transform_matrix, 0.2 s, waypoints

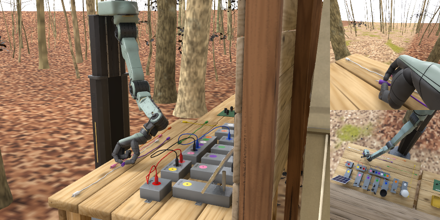R 581 -455 28, 25 -51 -82, -84 -54 8, 0, tips 22 41 129, 25 67 131, 8 53 78, -13 49 70. Base. Camera 1784 -1373 625, -69 69 -23, 71 71 -2
matrix: 0.483 -0.839 0.249 0.581 -0.672 -0.538 -0.510 -0.455 0.562 0.079 -0.824 0.028; gripper: 0.000; thumb: 0.022 0.041 0.129; index: 0.025 0.067 0.131; middle: 0.008 0.053 0.078; ring: -0.013 0.049 0.070
base: 0.000 0.000 0.000

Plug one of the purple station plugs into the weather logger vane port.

matrix: 0.568 -0.781 0.260 0.583 -0.644 -0.618 -0.451 -0.447 0.513 0.089 -0.854 0.050; thumb: 0.023 0.046 0.127; index: 0.026 0.062 0.129; middle: 0.008 0.053 0.077; ring: -0.013 0.050 0.068
